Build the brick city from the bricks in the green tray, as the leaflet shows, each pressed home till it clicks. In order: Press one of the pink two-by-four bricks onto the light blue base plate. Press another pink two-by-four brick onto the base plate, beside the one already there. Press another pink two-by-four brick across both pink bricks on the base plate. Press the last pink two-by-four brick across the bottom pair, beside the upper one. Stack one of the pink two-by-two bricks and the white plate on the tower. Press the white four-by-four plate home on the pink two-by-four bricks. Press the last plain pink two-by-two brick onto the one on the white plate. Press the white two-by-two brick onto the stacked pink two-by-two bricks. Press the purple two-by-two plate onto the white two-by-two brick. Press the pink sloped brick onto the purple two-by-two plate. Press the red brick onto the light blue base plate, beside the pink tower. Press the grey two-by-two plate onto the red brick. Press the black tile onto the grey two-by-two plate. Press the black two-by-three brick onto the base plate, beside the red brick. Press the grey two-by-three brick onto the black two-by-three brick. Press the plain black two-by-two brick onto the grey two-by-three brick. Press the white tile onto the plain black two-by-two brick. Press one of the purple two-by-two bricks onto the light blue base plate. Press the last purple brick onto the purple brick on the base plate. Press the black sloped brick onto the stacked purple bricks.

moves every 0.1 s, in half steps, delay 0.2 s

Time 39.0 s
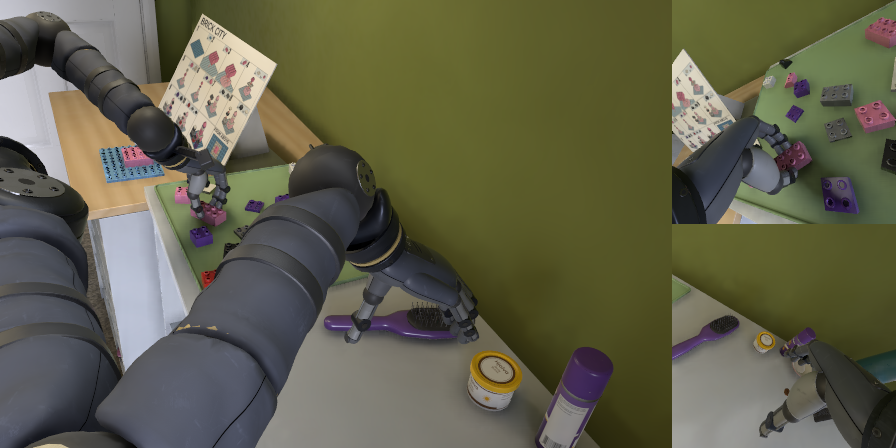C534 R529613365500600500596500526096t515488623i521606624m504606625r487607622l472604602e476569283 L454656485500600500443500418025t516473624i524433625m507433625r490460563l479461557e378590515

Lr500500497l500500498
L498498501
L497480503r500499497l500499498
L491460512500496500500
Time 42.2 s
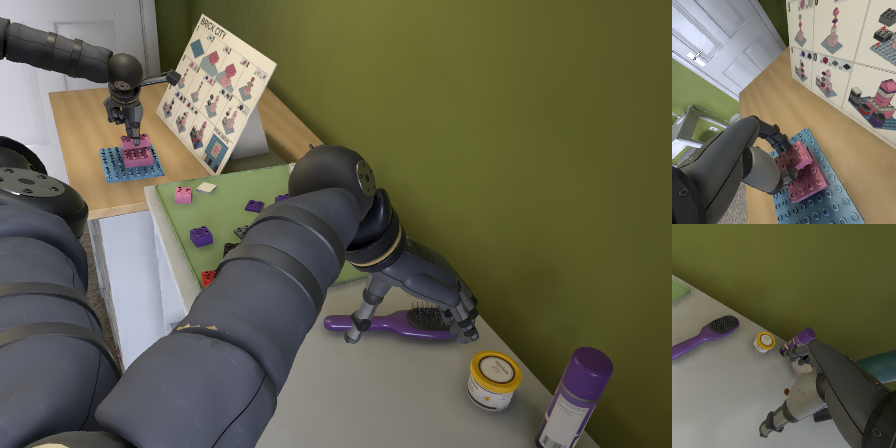C534 R529613365500600500596500526096t515488623i521606624m504606625r487607622l472604602e476569283 L397660563500600500540500408025t516474624i524433625m507434626r490457556l478458551e334587514

L499508498e503496501
L502504499500498500500
L501502502500496500500
L499502503500498500500
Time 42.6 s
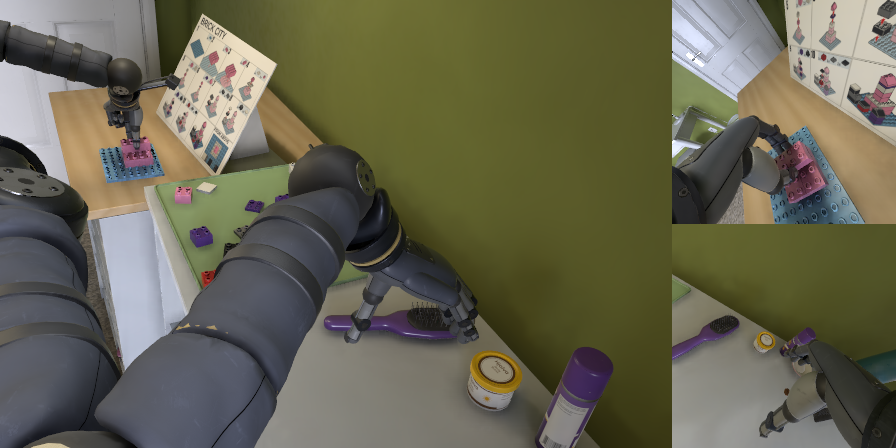C534 R529613365500600500596500526096t515488623i521606624m504606625r487607622l472604602e476569283 L397662563500600501539501408025t516474624i524433625m507434626r490457556l478458551e335587514

L497502503500504500500
L496502501500506500500
L497502497500506500500
L500502496500500500500
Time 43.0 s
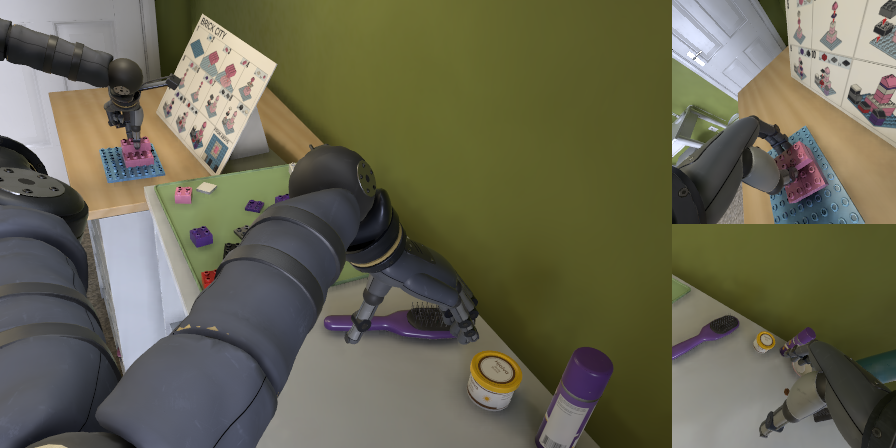C534 R529613365500600500596500526096t515488623i521606624m504606625r487607622l472604602e476569283 L397662563500600501539501408025t516474624i524433625m507434626r490457556l478458551e335587514

L503502497500496500500
L504502500500496500500
L503504503
L499504503
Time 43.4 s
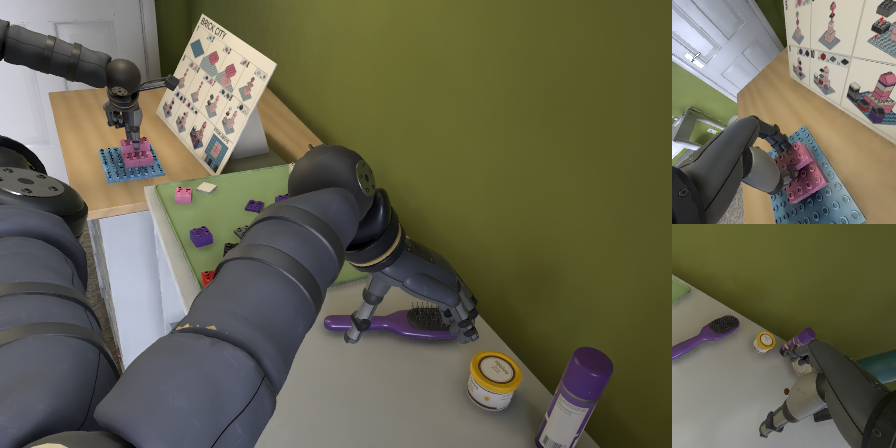C534 R529613365500600500596500526096t515488623i521606624m504606625r487607622l472604602e476569283 L397662563500600501539501408025t517474624i524433625m507434626r490457556l478458551e334587514

L498508501
L498516501
L498524501
L498534501496500500500
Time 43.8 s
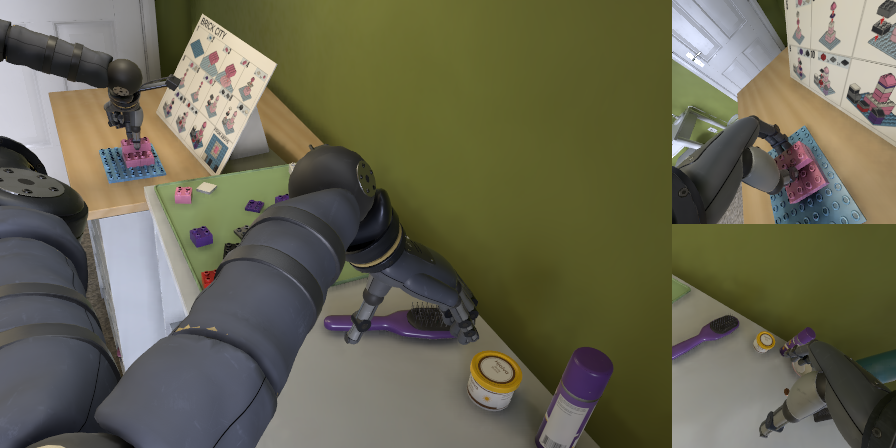C534 R529613365500600501596500526096t515488623i521606624m504606625r487607622l472604602e476569283 L397662563500600501539501408025t517474624i524433625m507434625r490457556l478458551e335587514

L496540501t504460481m498521490
L498536501494500500500
L498534501496500501500
L497534499501500504500
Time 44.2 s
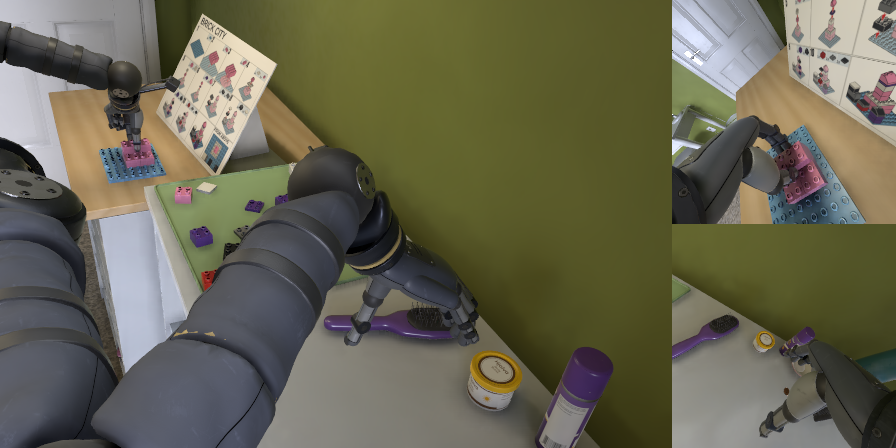C534 R529613364500600501596500526096t515488623i521606624m504606625r487607622l472604602e476569283 L397664563501600501539500408025t516474624i523434625m506435625r490457556l478458551e335588514

L497534499504502505500
L497532499504500505500
L497530499499500503500
L496524500
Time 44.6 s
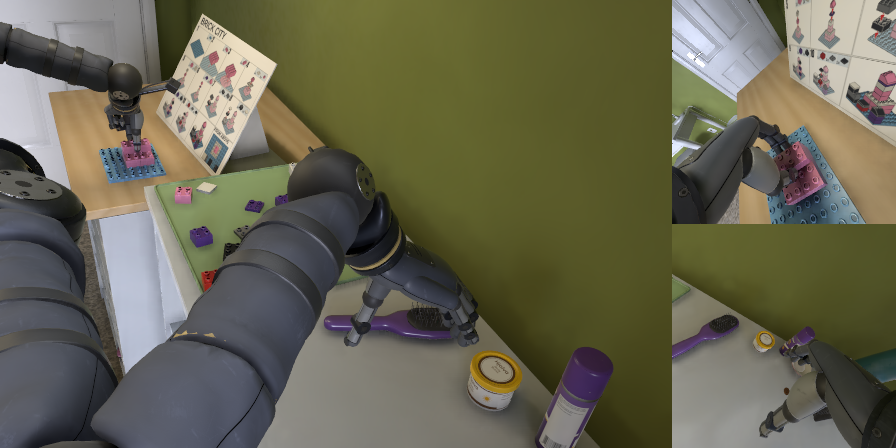C534 R529613364500600501596500526096t515488623i521606624m504606625r487607622l472604602e476569283 L397664563500600503539503408025t516474624i523434625m506435624r490457556l478458551e335589514

L496518501492500501500
L498512501494500500500
L497508499
L497508499
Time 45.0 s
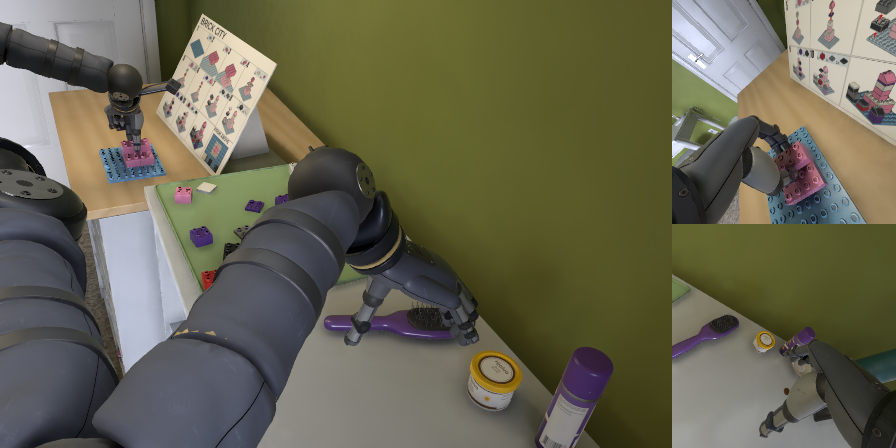C534 R529613365500600501596500526096t515488623i521606624m504606625r487607622l472604602e476569283 L397664563500600502539502408025t516474624i523434625m506435624r490457556l478458551e335588514

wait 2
L497504499
L497500499t502468488i498515495m500515494
Lt501489498i499505499m500505499
Lt500501500i500499500m500499500
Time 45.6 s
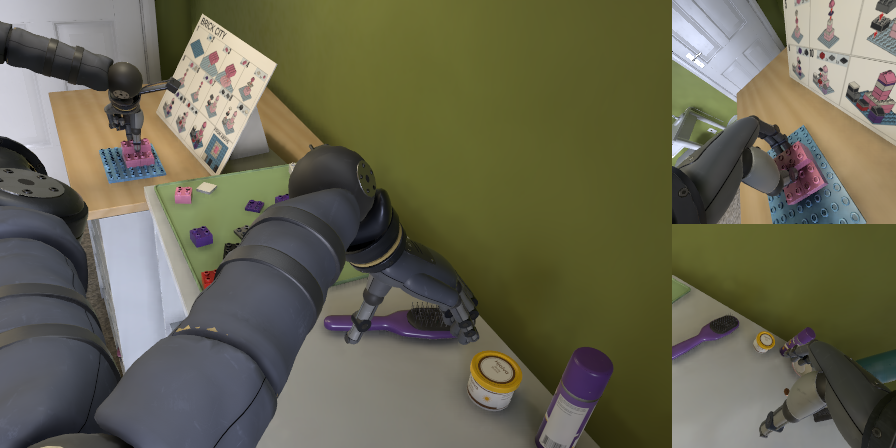C534 R529613365500600500596500526096t515488623i521606624m504606625r487607622l472604602e476569283 L397664563500600501539501408025t516474624i523434625m506435624r490457556l478458551e335588514

Lt500502500i500498500m499498500
Lt500502499i500496500m500497500
Lt500503499i500496500m500496500
Lt499505500i500494500m500494500r500502503l500501504
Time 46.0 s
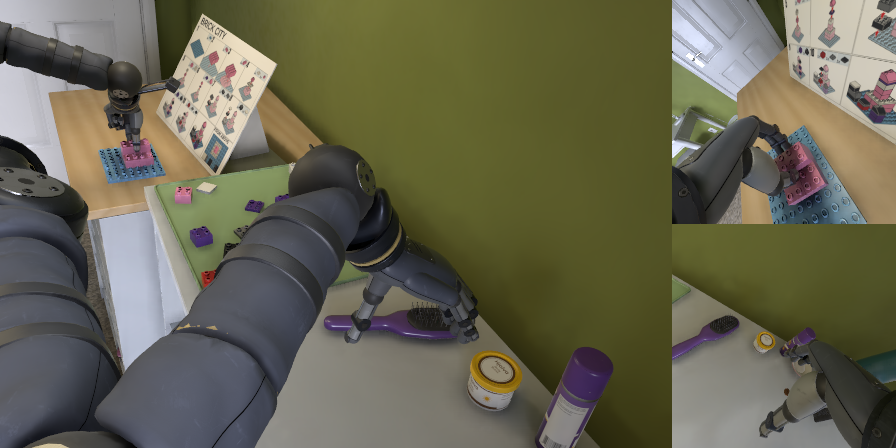C534 R529613365500600500596500526096t515488623i521606624m504606625r487607622l472604602e476569283 L397663563500600501539501408030t516477624i523432625m506433625r490457556l478458551e335588514

Lt499503500i501497500m500496500r500501503l500501503
L502496499t499501500r500502507l501502506
L506478498t500499500r500500504l500500503
L512460491500504500500t500504500i500495500m500494500r500500504l500500503
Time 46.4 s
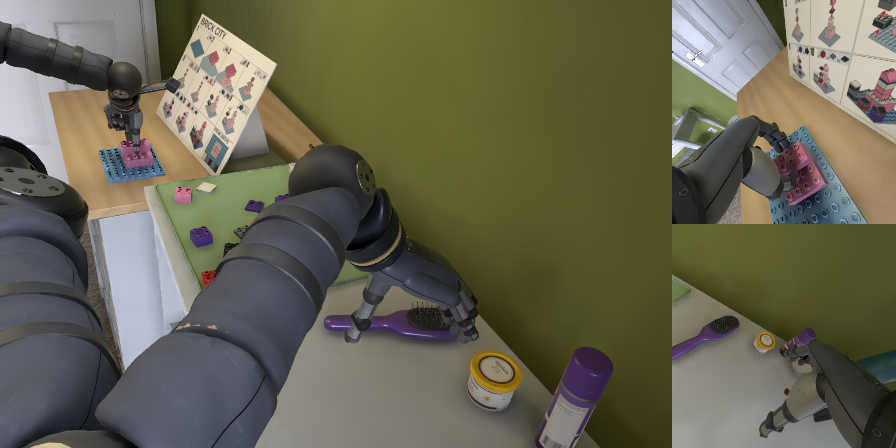C534 R529612365500600500596500526096t515488623i521606624m504606625r487607622l472604602e476569283 L397664563500600501539501408039t515481624i523427625m506427625r490458559l478459554e335588514

L532450476500510500500t500512500i500486500m500486500r500500502l500500502e508482504
L555450458500514500500t500516500i500483500m500482500r500500502e520478508
L574458447498518501500i500487500
L582470440498520501500r500501501l500500501
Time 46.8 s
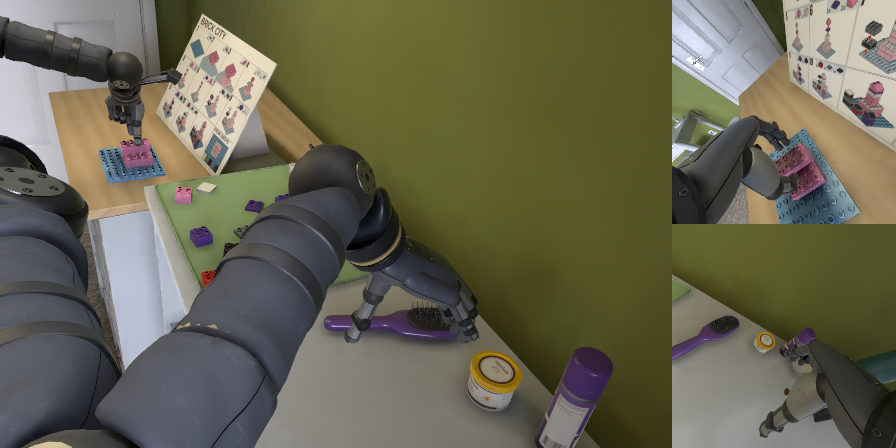C534 R529612365500600500596500526096t515488623i521606624m504606625r487607622l472604602e476569283 L400656561500600501536501407048t515485624i524422625m506422625r490459563l478460557e335586514

L586478439500522500500r500501501
L584482439500524500500
L584484437500524500500r500500501e563494509
L585484437500522500500l501501501e562494507
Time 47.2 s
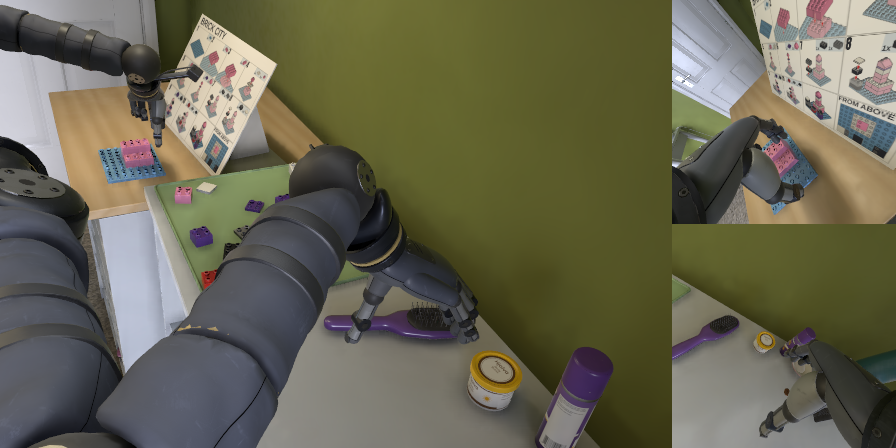C534 R529613365500600500596500526096t515488623i521606624m504606625r487607622l472604602e476570283 L420649547500600501520501402074t515497624i524409625m506409625r490460565l478460559e347584517

L585486437500522500500e570492504
L585488437498522501500
L585486437497522499500
L585488437499522498500
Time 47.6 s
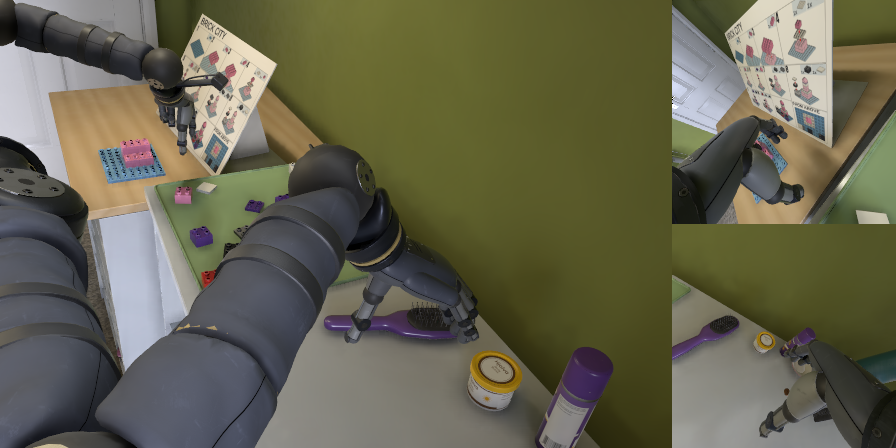C534 R529613365500600500596500526096t515488623i521606624m504606625r487607622l472604602e476569283 L438645533500600501503501400074t515497624i524409625m506409625r490460566l479461560e362583518

L584490437500522500500
L586490439500524500500e578492486
L585490437500524500500
L585490437500522500500
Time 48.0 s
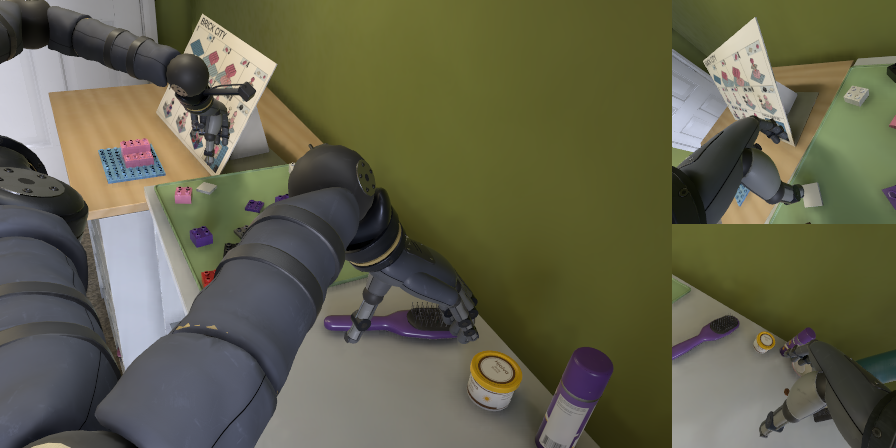C534 R529613365500600500596500526096t515488623i521606624m504606625r487607622l472604602e476569283 L454643521500600500488500401074t515497624i524409625m506409625r490460566l479461560e374583516

L585492437499522498500
L585494437499522498500e574494471
L585494437500522500500
L585494437500524500500
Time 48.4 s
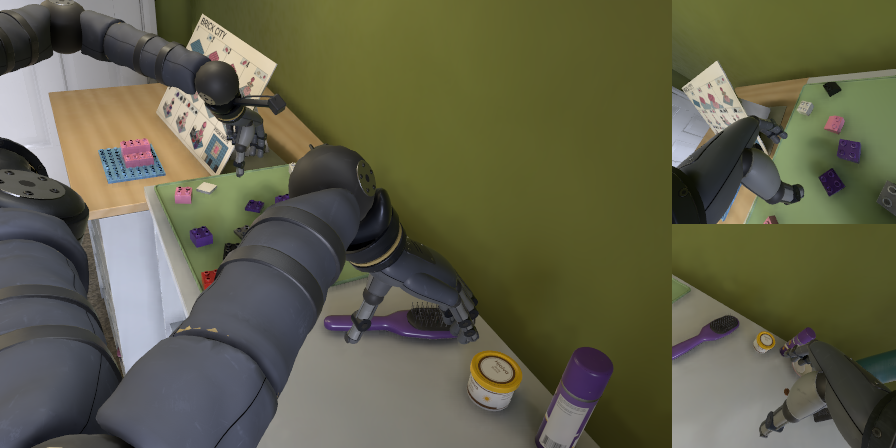C534 R529613365500600500596500526096t515488623i521606624m504606625r487607622l472604602e476570283 L473641507500600500471500404074t515497624i524409625m506409625r490460566l479461560e390583512

L585496437499524498500
L586496439499522498500
L586496439500522500500e569498445
Re503502501 L585498437500522500500e565498444
